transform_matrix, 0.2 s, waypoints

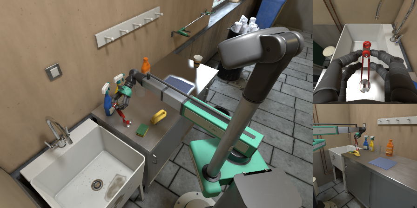R 486 608 587, -60 54 -59, 67 75 0, 13, tips 18 -11 146, 18 18 144, -18 18 146, -18 -15 146. Camera -379 512 1472, 69 -13 -71, -16 -99 3
matrix: -0.441 0.667 -0.601 0.486 0.395 0.745 0.537 0.608 0.806 -0.001 -0.592 0.587; gripper: 0.013; thumb: 0.018 -0.011 0.146; index: 0.018 0.018 0.144; middle: -0.018 0.018 0.146; ring: -0.018 -0.015 0.146

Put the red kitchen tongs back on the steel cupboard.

matrix: -0.437 0.667 -0.603 0.487 0.393 0.745 0.539 0.607 0.809 -0.001 -0.588 0.588; gripper: 0.000; thumb: 0.018 -0.007 0.144; index: 0.020 0.013 0.142; middle: -0.016 0.010 0.143; ring: -0.016 -0.007 0.142
